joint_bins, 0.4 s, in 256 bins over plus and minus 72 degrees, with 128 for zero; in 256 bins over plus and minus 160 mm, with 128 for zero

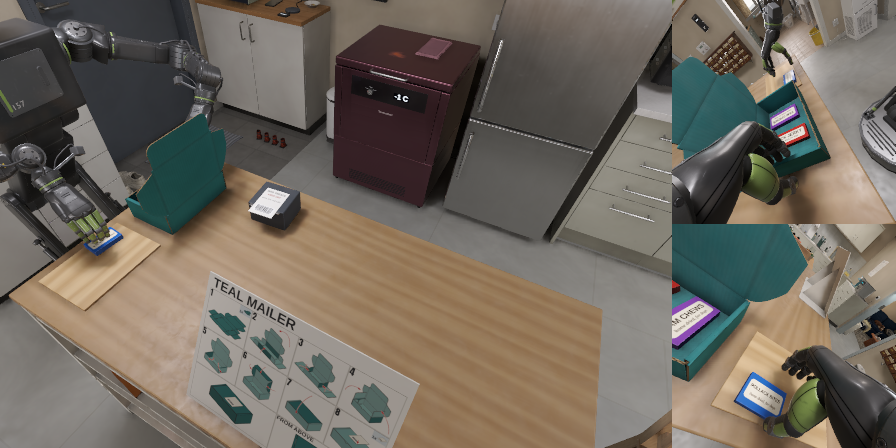R joints 69 51 -86 126 35 -82 84, 441 -170 926, 0 1 -100, 100 -9 0, 72, tips 15 3 124, 21 90 126, 4 90 125, -13 91 122, -27 88 109. L joints 56 55 -52 95 100 -75 -48, 468 227 969, -2 0 -100, -19 98 0, 30, tips 15 -24 125, 21 -69 126, 4 -69 125, -13 -70 122, -28 -72 109. Torso joints 460. Base. Camera 1353 -508 1702, -32 63 -71, 88 47 3

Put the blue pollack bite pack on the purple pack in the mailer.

119 125 124 123 116 133 132 193 128 128 128 128 128 128 128 128 128 128 128 128 128 128 128 128 128 128 128 128 128 128 78 128 128 128 128 128 128 128 128 128 128 128 128 128 128 128 128 128 128 128
